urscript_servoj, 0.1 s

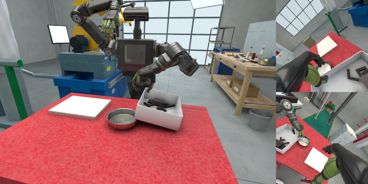R joints 142 29 -86 108 -74 96 -100, 356 -57 390, 0 0 -100, 100 0 0, 96, tips 15 -12 123, 21 106 124, 4 106 125, -13 107 122, -28 104 102. L joints 74 33 -48 66 103 -90 -57, 557 156 155, 0 -15 -99, -2 99 -15, 36, tips 15 -21 124, 24 -72 125, 6 -72 125, -10 -40 66, -22 -39 59. Torso joints 458. Camera 1216 278 399, -91 -20 -36, -22 97 1
servoj([2.4757, 0.5080, -1.5041, 1.8851, -1.2960, 1.6822, -1.7422]) # right
rq_move(0) # right
set_thumb([0.015, -0.012, 0.123]) # right
set_index([0.021, 0.106, 0.124]) # right
set_middle([0.004, 0.106, 0.125]) # right
set_ring([-0.013, 0.107, 0.122]) # right
set_little([-0.028, 0.104, 0.102]) # right
servoj([1.2935, 0.5693, -0.8399, 1.1567, 1.8033, -1.5778, -0.9959]) # left
rq_move(160) # left
set_thumb([0.015, -0.021, 0.124]) # left
set_index([0.024, -0.072, 0.125]) # left
set_middle([0.006, -0.072, 0.125]) # left
set_ring([-0.010, -0.040, 0.066]) # left
set_little([-0.022, -0.039, 0.059]) # left
set_torso([0.458])

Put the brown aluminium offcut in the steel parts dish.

servoj([2.4746, 0.5077, -1.5048, 1.8838, -1.2968, 1.6818, -1.7430]) # right
servoj([1.2842, 0.5690, -0.8402, 1.1556, 1.7987, -1.5709, -1.0022]) # left
rq_move(161) # left
set_ring([-0.010, -0.040, 0.065]) # left
set_little([-0.021, -0.039, 0.059]) # left
